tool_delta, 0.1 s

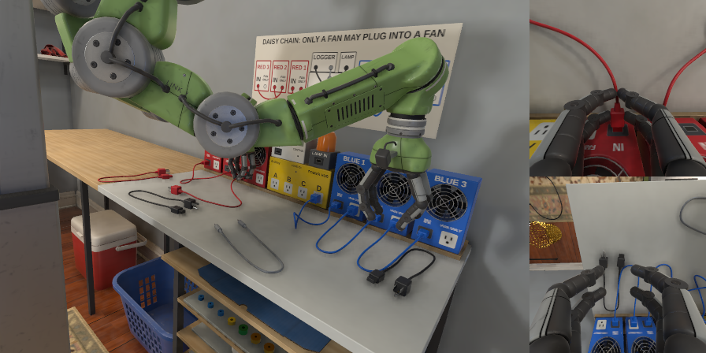R 248 190 523, 6 100 6, -76 0 65, 37, tips 18 -26 147, 18 27 147, -18 26 147, -18 -26 147. L -65 295 1097, 1 100 2, -74 -1 68, 0, tips 19 6 148, 18 -9 147, -18 -16 146, -18 15 145. Base. Camera 344, 2 26 97, 100 -9 0

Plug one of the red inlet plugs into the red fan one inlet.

R500500500500500500501t500500500i500500500m500500500r500500500 L496500499500500500501t500468478i500542470m500540475r500460475 B500500500
